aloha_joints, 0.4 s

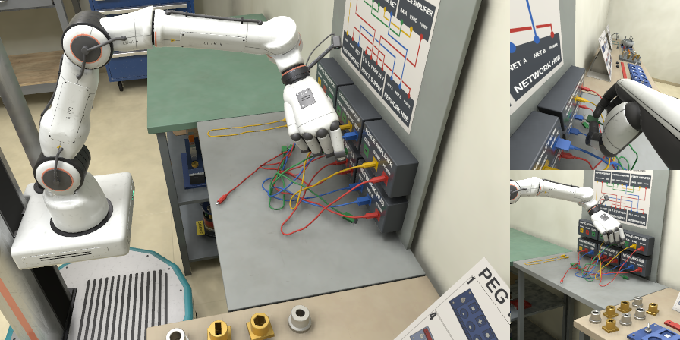R joints 3 19 81 -64 77 91, 734 -171 170, 40 -3 -92, -8 -100 0, 1, tips 25 50 155, 26 81 157, 9 64 88, -15 61 79, -32 60 72. Torso joints 320. Base. Camera 428 -953 775, 11 78 -62, 99 -16 -3
[0.051, 0.331, 1.408, -1.114, 1.344, 1.594, 0.01, 0.025, 0.050, 0.155, 0.026, 0.081, 0.157, 0.009, 0.064, 0.088, -0.015, 0.061, 0.079, -0.032, 0.060, 0.072, 0.320, 0.000, 0.000, 0.000]

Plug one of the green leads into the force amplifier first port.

[0.066, 0.345, 1.402, -1.086, 1.270, 1.577, 0.00, 0.029, 0.074, 0.142, 0.031, 0.059, 0.143, 0.009, 0.064, 0.088, -0.015, 0.061, 0.078, -0.031, 0.060, 0.071, 0.320, 0.000, 0.000, 0.000]
